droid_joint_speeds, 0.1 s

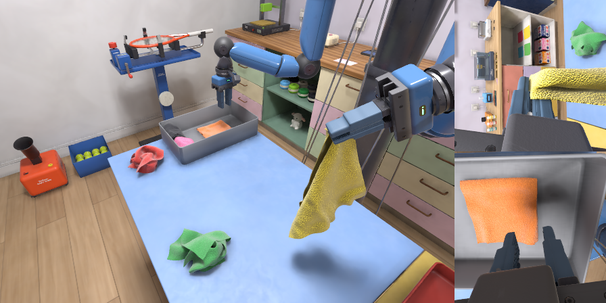R joints 36 -5 115 2 -108 46, 343 -399 124, 4 0 -100, -99 -14 -4, 31. L joints 23 5 133 48 -91 -120, 527 222 385, 72 -50 -47, -43 19 -88, 5. Torso joints 777. Base. Camera 850 402 607, -42 -66 -62, -83 56 -3

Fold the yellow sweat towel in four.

[0.07, 0.10, 0.21, 0.24, -0.25, -0.48, 0.67, 0.00, 0.00, 0.00, 0.00, 0.00, 0.00, 1.00, 0.000, 0.000, 0.000, 0.00]
